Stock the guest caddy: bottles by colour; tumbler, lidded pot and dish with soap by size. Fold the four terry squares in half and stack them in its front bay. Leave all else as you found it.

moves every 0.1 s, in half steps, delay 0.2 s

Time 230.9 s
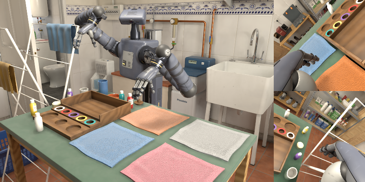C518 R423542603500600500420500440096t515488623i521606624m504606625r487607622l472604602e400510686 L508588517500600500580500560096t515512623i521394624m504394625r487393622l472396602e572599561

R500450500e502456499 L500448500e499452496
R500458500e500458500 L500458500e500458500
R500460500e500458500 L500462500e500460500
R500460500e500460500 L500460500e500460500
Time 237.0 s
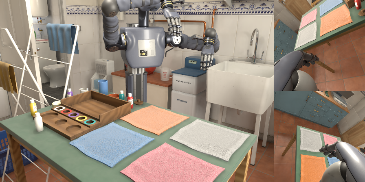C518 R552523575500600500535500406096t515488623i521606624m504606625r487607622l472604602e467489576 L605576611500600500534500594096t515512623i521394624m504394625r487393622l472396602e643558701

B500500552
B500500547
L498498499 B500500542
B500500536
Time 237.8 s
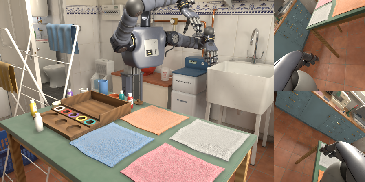C518 R580523593500600500560500420096t515488623i521606624m504606625r487607622l472604602e498489569 L620576643500600500505500600096t515512623i521394624m504394625r487393622l472396602e630557740

hold
L499500498
hold
hold
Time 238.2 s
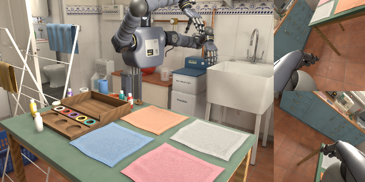C518 R582523595500600500563500423096t515488623i521606624m504606625r487607622l472604602e501489568 L621576647500600500501500600096t515512623i521394624m504394625r487393622l472396602e627557744

hold
hold
B505500500
B513500500
B522500500
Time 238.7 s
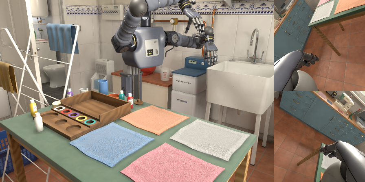C518 R582523595500600500563500423096t515488623i521606624m504606625r487607622l472604602e501489568 L621576646500600500501500600096t515512623i521394624m504394625r487393622l472396602e628557744

B531500500
B539500500
B546500500
B552500500
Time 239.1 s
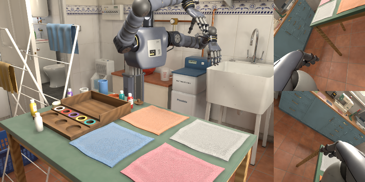C518 R587522589500600500563500423096t515488623i521606624m504606625r487607622l472604602e507489561 L626576640500600500501500600096t515512623i521394624m504394625r487393622l472396602e633557737

B558500500
B562500500
B565500500
B567500500
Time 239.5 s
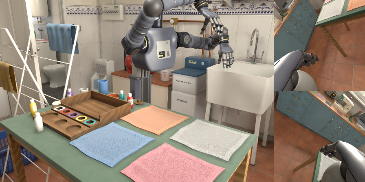C518 R602522571500600500563500423096t515488623i521606624m504606625r487607622l472604602e521489544 L641576622500600500501500600096t515512623i521394624m504394625r487393622l472396602e648557720

B568500500
B567500500
B565500500
B562500500
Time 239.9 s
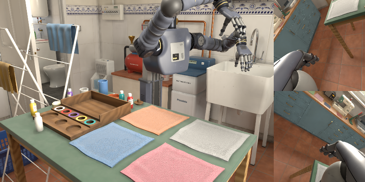C518 R619523551500600500563500423096t515488623i521606624m504606625r487607622l472604602e540489521 L657576602500600500501500600096t515512623i521394624m504394625r487393622l472396602e666557697

B558500500
B553500500
B547500500
B539500500
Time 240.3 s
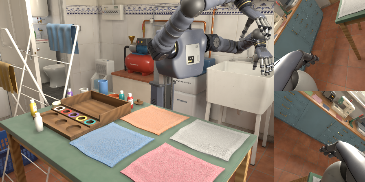C518 R639523526500600500563500423096t515488623i521606624m504606625r487607622l472604602e558489499 L677576577500600500501500600096t515512623i521394624m504394625r487393622l472396602e684557675

B531500500
B522500500
B513500500
B505500499
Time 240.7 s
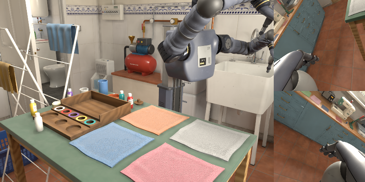C518 R650523512500600500563500423096t515488623i521606624m504606625r487607622l472604602e569489485 L689576563500600500501500600096t515512623i521394624m504394625r487393622l472396602e695557661

B501500495
B499500489
B499500481
B500500473
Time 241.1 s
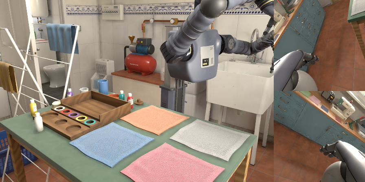C518 R652523509500600500563500422096t515488623i521606624m504606625r487607622l472604602e571489482 L691576560500600500502500600096t515512623i521394624m504394625r487393622l472396602e698557658

R499500496 L499500496 B501500466
B500500459
R498500499 B500500453
B500500447
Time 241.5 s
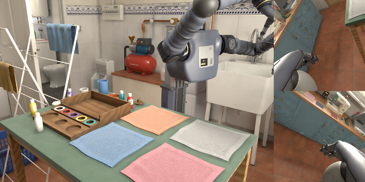C518 R645523504500600500557500418096t515488623i521606624m504606625r487607622l472604602e562489483 L688576551500600500510500600096t515512623i521394624m504394625r487393622l472396602e703556648

B500500442
L499500498 B500500437
R498500499 B500500433
L498500499 B500500428
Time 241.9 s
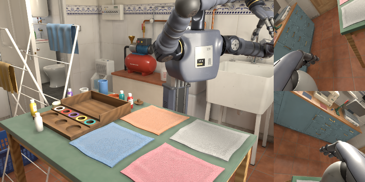C518 R633523495500600500545500411096t515488623i521606624m504606625r487607622l472604602e545489487 L682576536500600500523500597096t515512623i521394624m504394625r487393622l472396602e711556627

B500500425
B500500422
B500500420
B500500419
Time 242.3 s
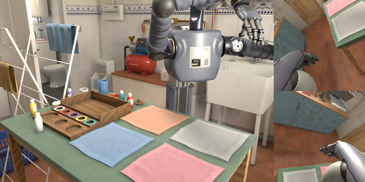C518 R608523484500600500522500402096t515488623i521606624m504606625r487607622l472604602e523490496 L665576512500600500546500589096t515512623i521394624m504394625r487393622l472396602e716555597

B500500418
B500500418
B500500419
B500500421
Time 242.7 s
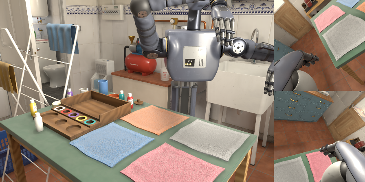C518 R581523479500600500497500400096t515488623i521606624m504606625r487607622l472604602e502490512 L643576492500600500567500575096t515512623i521394624m504394625r487393622l472396602e713555562

B500500422
B500500425
B500500429
B500500433
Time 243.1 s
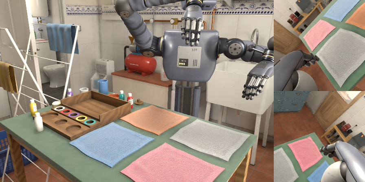C518 R557523481500600500475500403096t515488623i521606624m504606625r487607622l472604602e485490533 L621576480500600500581500558096t515512623i521394624m504394625r487393622l472396602e702555529

B500500437
B500500443
B500500449
B500500455
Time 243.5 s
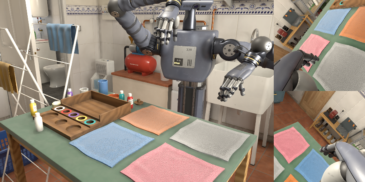C518 R531523489500600500453500412096t515488623i521606624m504606625r487607622l472604602e475490553 L593576473500600500593500537096t515512623i521394624m504394625r487393622l472396602e687555504

R502500499 B500500461
L502500501 B500500468
B500500475
L502500499 B500500482
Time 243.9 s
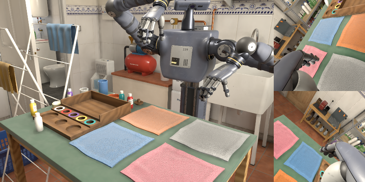C518 R517523497500600500441500419096t515488623i521606624m504606625r487607622l472604602e471490568 L576576472500600500597500524096t515512623i521394624m504394625r487393622l472396602e673555489

R504500499 L504500499 B500500489
hold
hold
R486506504t500501501i500499501m500498500r500498500l500499501 B500500500
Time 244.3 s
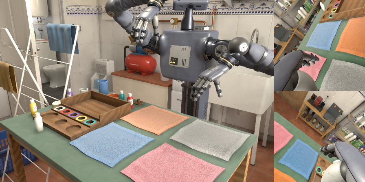C518 R512523500500600500436500423096t515488623i521606624m504606625r487607622l472604602e470490574 L570576472500600500598500518096t515512623i521394624m504394625r487393622l472396602e667557484

R469512508500502500500t500510501i500490501m500490500r500490500l500493504
R444522515500504500500t500511501i500487501m500488500r500488500l500492504
R425530520500504500500t500515501i500487500m500488500r500488500l501492504
R415534522500504500500t500513500i500488500m500488500r500488500l501491504
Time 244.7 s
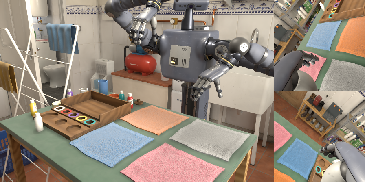C518 R509524501500600500435500424096t515491624i521602625m504603625r488603622l472602603e468491576 L570576472500600500598500518096t515512623i521394624m504394625r487393622l472396602e667557484

R411536523500504500500t500513500i500488500m500488500r500488500l500492503
R411536523500504500500t500505500i500494500m500489500r500490500l500490502
R413534523500506500500t500505500i500495500m500495500r500495500l500494501
R413536523500506500500i500498500m500500499r500497500l500495500
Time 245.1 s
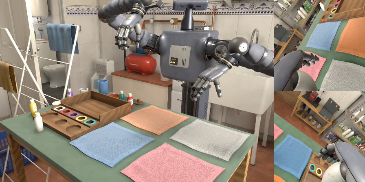C518 R491531505500600500433500426063t515508624i521585625m504587625r488587622l473591609e457498586 L569576472500600500598500518096t515512623i521394624m504394625r487393622l472396602e667557484

R412536521500504500500t500513499i500493500m500499500
R412536521500504500500t500502500i500499500e474532552
R413536523501506502500t500510499i500494499m500495500
R413534523501506502500t500495500i500503500m500499500
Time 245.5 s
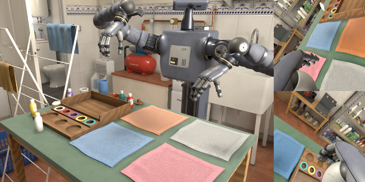C518 R471539510501600500430500428052t515514624i521580625m504582625r488581622l472583610e448507597 L570576472500600500598500518096t515512623i521394624m504394625r487393622l472396602e667557484

R413536523500504500500
R413536523500504500500
R412536521500506500500
R412536521500506500500
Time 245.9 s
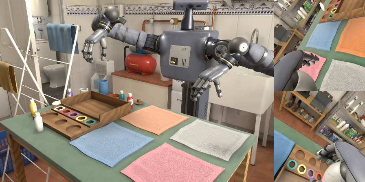C518 R454546514500600500428500431046t515518624i521578625m504579625r488581622l472583609e444515608 L570576472500600500598500518096t515512623i521394624m504394625r487393622l472396602e667557484

R413534523499504502500
R413536523499504502500
R413536523500506500500
R413536523500506500500e499516519
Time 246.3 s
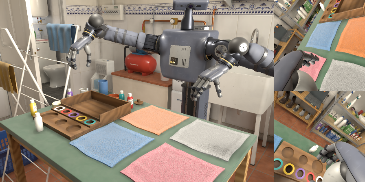C518 R432555520500600500425500433052t515514624i521580625m504580625r488581622l472583609e442522616 L570576472500600500598500518096t515512623i521394624m504394625r487393622l472396602e667557484

R412536521500506500500
R412534521
R415536522501504502500
R417538522501506502500
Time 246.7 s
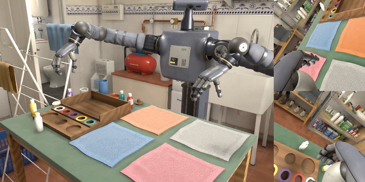C518 R412564524501600500423501437052t515514624i521580625m504580625r488581622l472583609e441527620 L569576472500600500598500518096t515512623i521394624m504394625r487393622l472396602e667557484

R422538518
R431540512498504501500
R437542510
R440542509501504502500
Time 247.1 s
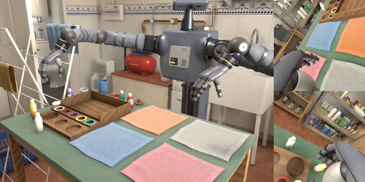C518 R394572529500600501421501439052t515514624i521580625m504580625r488581622l472583609e440531619 L569576472500600500598500518096t515512623i521394624m504394625r487393622l472396602e667557484

R442542509
R442544509500504500500
R442544509
R442542509499502502500
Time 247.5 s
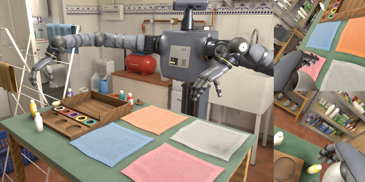C518 R380581531500600500419500441052t515514624i521580625m504580625r488581622l472583609e440535615 L570576472500600500598500518096t515512623i521394624m504394625r487393622l472396602e667557484

R446538508499504502500
R460528504
R474518503
R488508503
